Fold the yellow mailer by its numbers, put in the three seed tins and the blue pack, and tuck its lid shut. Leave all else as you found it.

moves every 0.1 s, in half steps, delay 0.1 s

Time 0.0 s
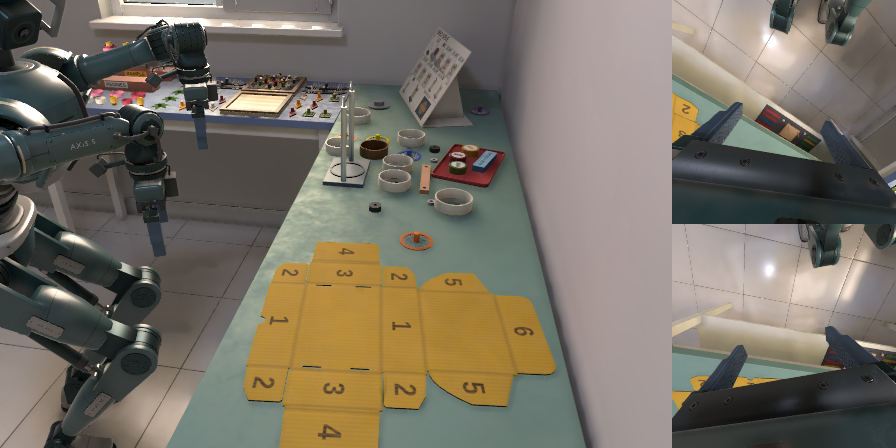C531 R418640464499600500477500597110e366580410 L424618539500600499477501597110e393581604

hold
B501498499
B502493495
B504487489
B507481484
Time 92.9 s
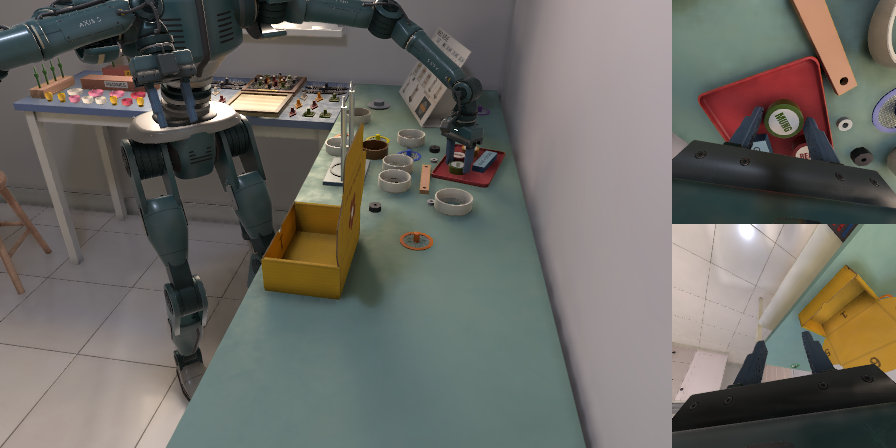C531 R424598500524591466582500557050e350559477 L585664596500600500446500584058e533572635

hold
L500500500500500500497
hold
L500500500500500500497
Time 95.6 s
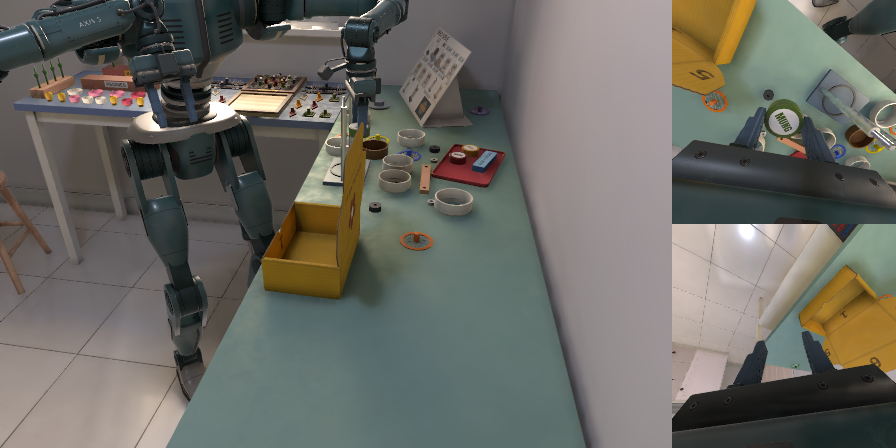C531 R424598500524591465582500557050e350560477 L509618547501600501487499599050e536560613

L423498420499514502500
L424500419500514500500
L429506415500516500500
L437514411499516502500
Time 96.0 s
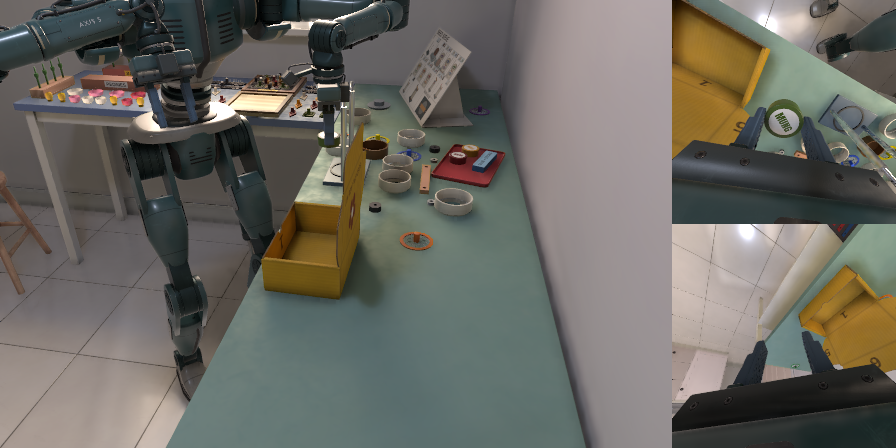C531 R424598500524591465582500557050e350560477 L492617529500600501498499600050e530561589

L460532408497516500500
L484548407498516499500
L498560408498516499500
L505564408497516500500
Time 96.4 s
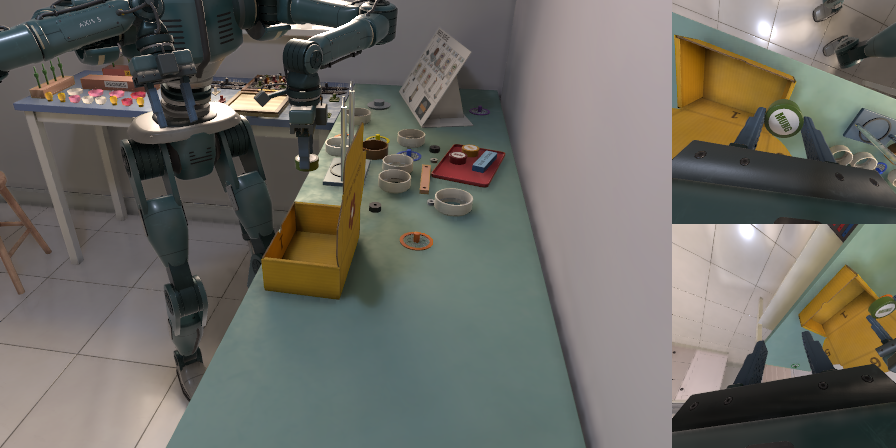C531 R424598500524591465582500557050e350560477 L485625509500600501510499599050e520566571

L509570413498514499500
L510578425498512499500
L508592450498508499500
L505602476498504499500
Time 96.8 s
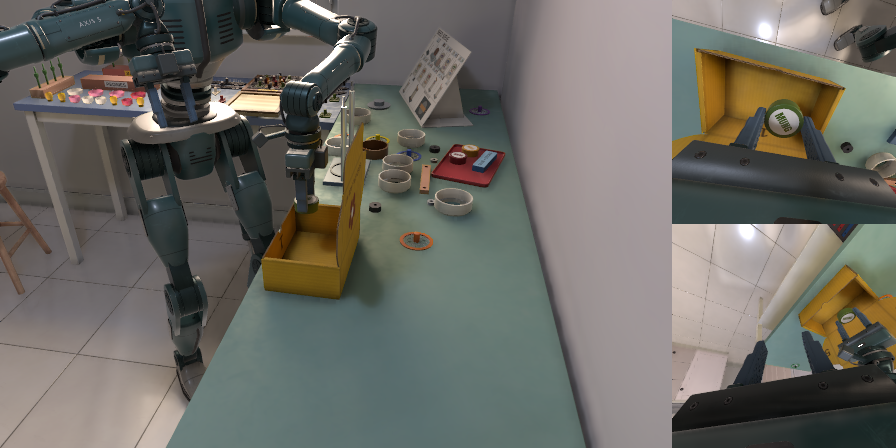C531 R424598500524591465582500557050e350560477 L485639493500600501519499598050e510572562

L505592494497502500500
L506576499
L504556501
L503540500
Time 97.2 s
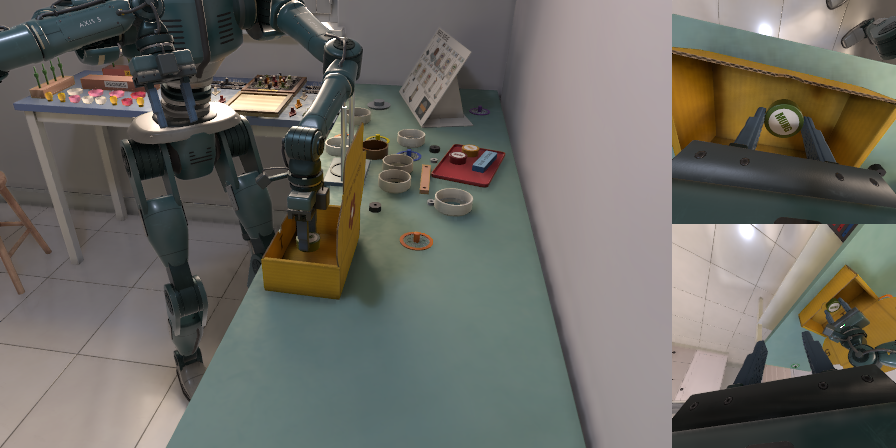C531 R424598500524591466582500557050e350560477 L486660490500600500521500598050e502583559

L502522501
L502506501500500500512
L502500501
hold
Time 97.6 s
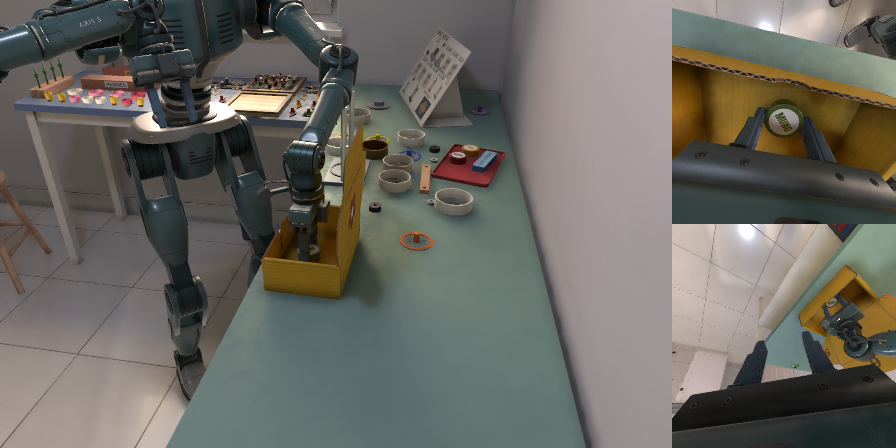C531 R424598500524591466582500557050e350560477 L486664490500600500521500598054e501585559

hold
hold
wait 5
L499446502500500500509
L499394504
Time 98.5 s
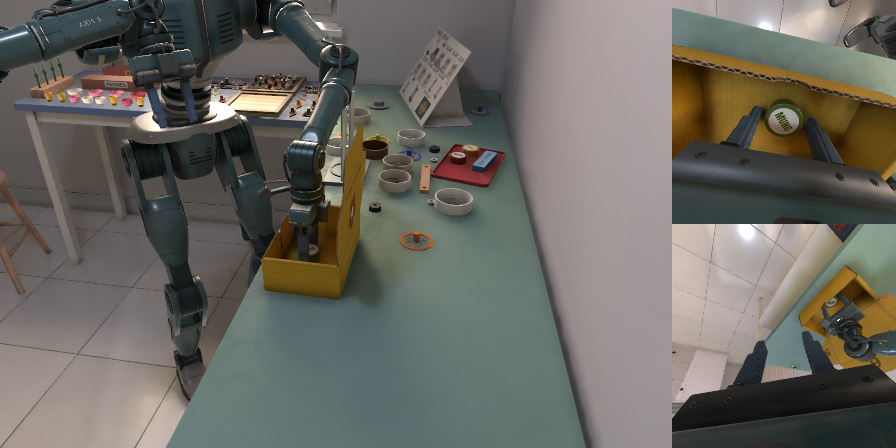C531 R424598500524591466582500557050e350560477 L486663490500600501521500598062e501585559

L498376519500494500500
L495384542500486500500
L496400568500478503500
L496416590499474504500
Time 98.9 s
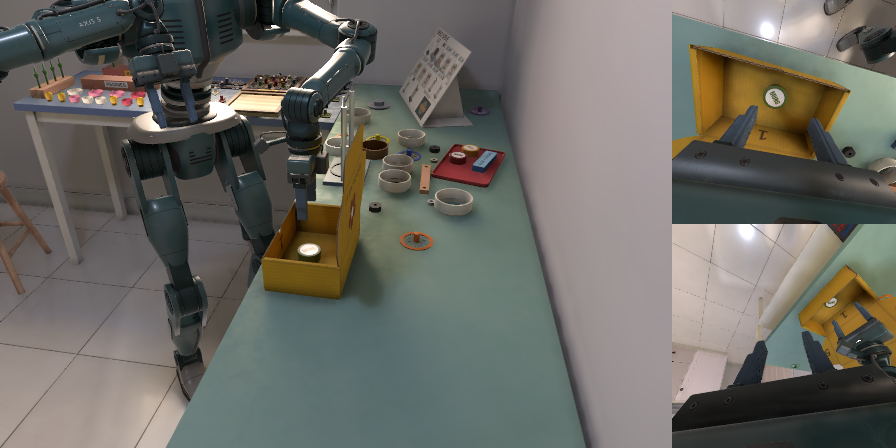C531 R424598500524591466582500557050e350560477 L485635499499600499512501599071e515570567

L498426602499470504500
L504430604499468504500
L528444602499466504500
L556460598499464504500
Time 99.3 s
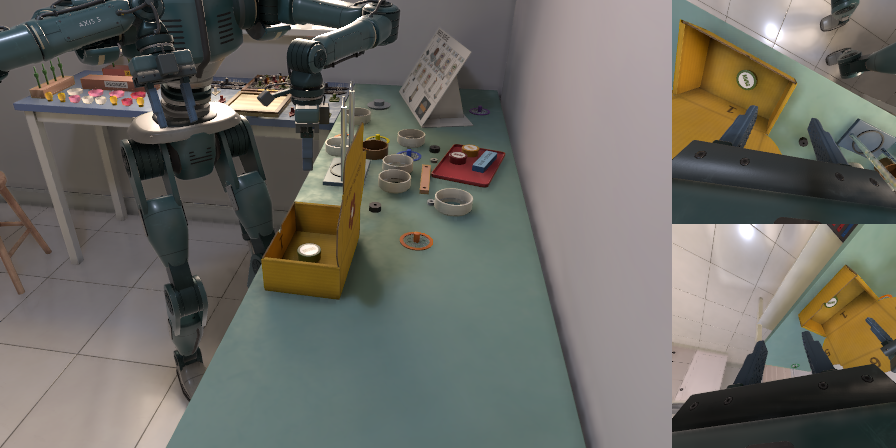C531 R424598500524591466582500557050e350560477 L486621518498600497492503600071e526565580

L581480588501464506500e541484615
L597492577499468504500
L604500572499468504500
L604502572499468504500
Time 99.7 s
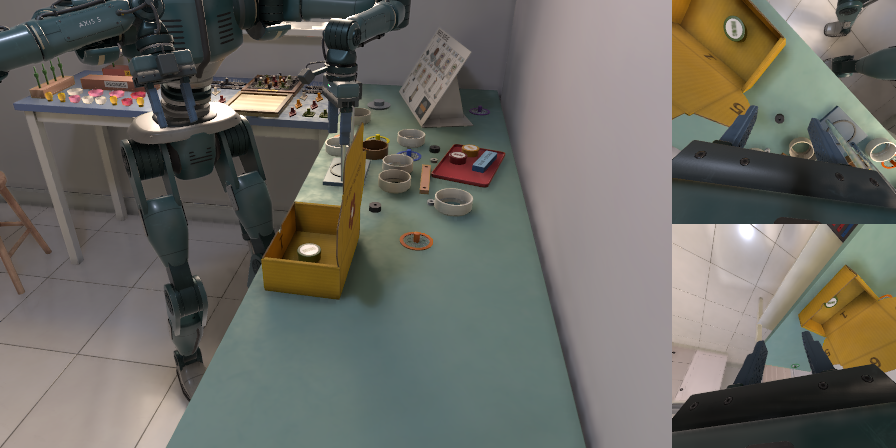C531 R424598500524591466582500557050e350560477 L504617537496600494466504594071e535561605

L602508574499468504500
L597514577498470503500
L593522579499470502500
L591528582499468502500
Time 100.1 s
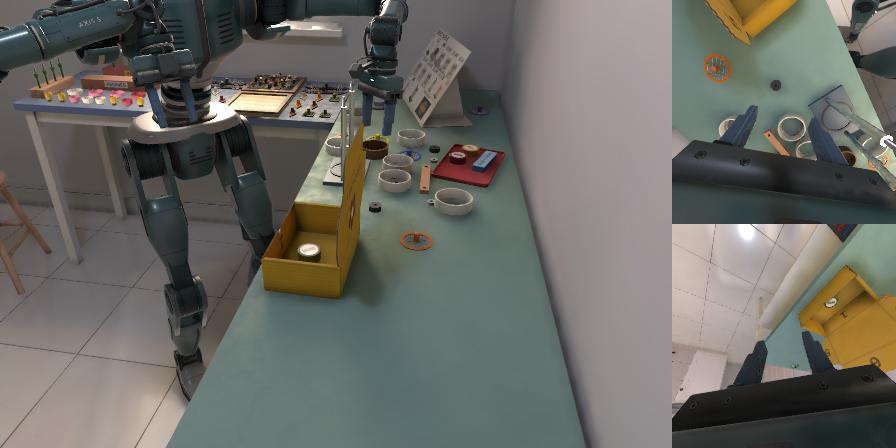C531 R424598500524591466582500557050e350560477 L526619554494599492445504583071e535562630

L589534584499468502500
L588534585498470503500
L587532584498470503500
L587532584500468503500
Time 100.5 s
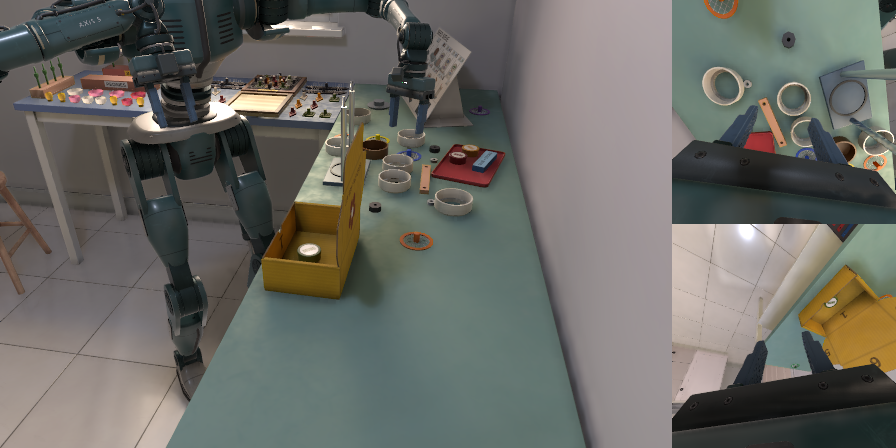C531 R424598500524591466582500557050e350560477 L548627575494599488424503565071e528561651

L587532584500468503500
L588532583498470503500
L589534584498470503500
L587534584499468502500
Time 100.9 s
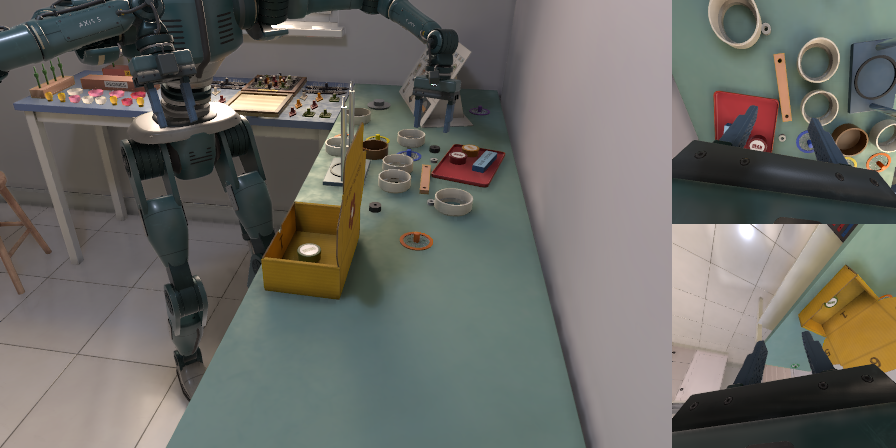C531 R424598500524591466582500557050e350560477 L567634594494599486411501546071e525560657

L587534584499468502500
L583538582499470502500
L570558566500476500500
L551574549500484500500e519522462
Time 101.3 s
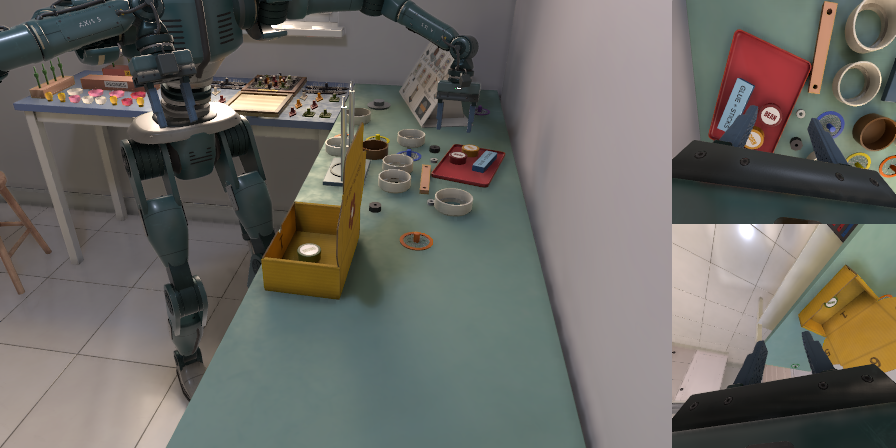C531 R424598500524591466582500557050e350560477 L585644611496599484403500525071e527563654

L526552525500492500500e516512469
L508518506
hold
L498500499
